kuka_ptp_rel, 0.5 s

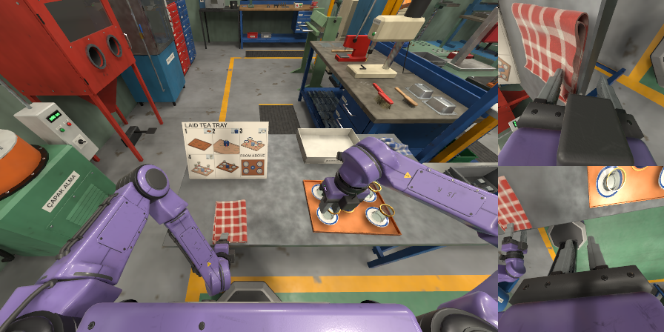R joints 79 74 111 137 53 124 19, 350 -237 1086, 0 0 -100, 2 -100 0, 27. L joints 84 6 31 123 -132 -99 93, 326 101 791, 65 3 -76, -76 -3 -65, 67. Torso joints 831. Base. Head 0 50. Camera 127 0 1542, 64 0 -77, 0 -100 0

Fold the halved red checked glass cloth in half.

R: PTP_REL {A1 0.16, A2 -0.05, A3 0.05, A4 -0.06, A5 0.05, A6 0.20, A7 -0.10}
L: PTP_REL {A1 -2.05, A2 0.29, A3 0.45, A4 1.05, A5 0.74, A6 -3.75, A7 1.63}
L: GRIP(67.0)
SET_torso({t1 -1.1})
